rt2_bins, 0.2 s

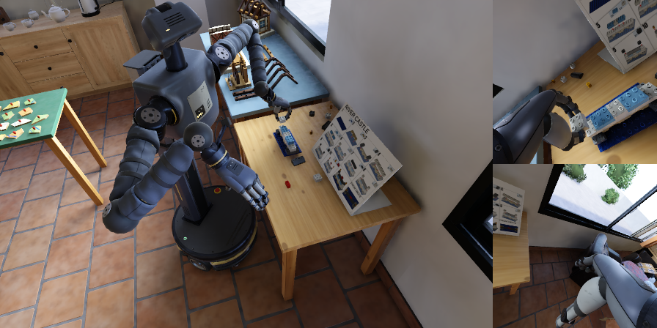R 469 -318 420, 0 0 -100, 100 0 0, 96, tips 15 -12 123, 21 106 124, 4 106 125, -13 107 122, -28 104 102. L 300 407 106, 0 0 -100, -76 -65 0, 27, tips 15 -24 124, 24 -65 125, 6 -66 125, -10 -43 56, -22 -42 51. Base. Camera 738 -739 1075, -35 58 -73, 90 44 -8

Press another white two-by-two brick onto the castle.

0 128 128 128 128 128 128 0 128 128 128 128 128 128 128 128 128 128 128 128 128 128 128 127 128 123 128 128 128 223 128 128 128 128 128 128 128 128 128 128 128 128 128 128 128 128 128 128
